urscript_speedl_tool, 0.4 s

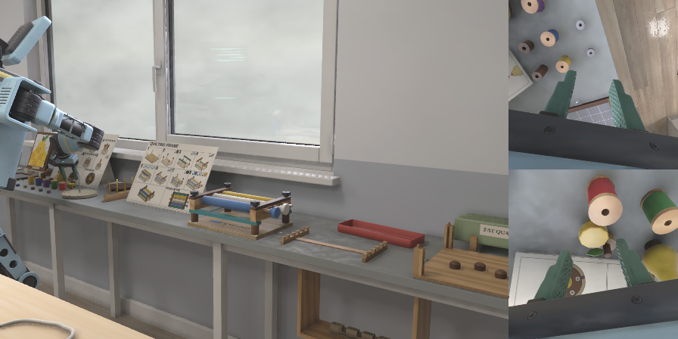R -922 452 2531, 7 93 36, -98 1 18, 54. L -1213 296 2576, 0 100 1, -93 0 -36, 42. Base. Camera 1274, 0 16 99, 100 -1 0

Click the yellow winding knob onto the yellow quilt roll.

speedl(in_tool([0.011, 0.008, 0.050, 0.01, -0.02, 0.02]), a=5) # right
rq_move(130) # right
speedl(in_tool([0.000, 0.000, 0.000, 0.00, 0.00, 0.00]), a=5) # left
rq_move(158) # left
set_base([0.000, 0.000, 0.000])
